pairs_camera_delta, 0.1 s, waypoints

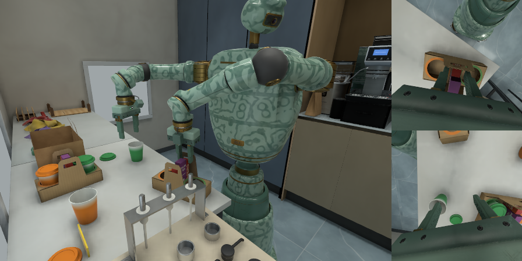R -277 8 826, 0 94 33, -40 30 -87, 76. L -39 103 742, 4 92 39, 87 16 -47, 35. Base. Camera 456, 1 -95 -32

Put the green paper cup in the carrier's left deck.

R: position x=+0 y=+17 z=+91 rotation rx=+0.3 ry=-29.3 rz=-9.9 grip=+22 | L: position x=+50 y=-56 z=-51 rotation rx=-0.2 ry=+0.1 rz=+0.1 | base forward=+0 left=+1 turn_left=+0.0
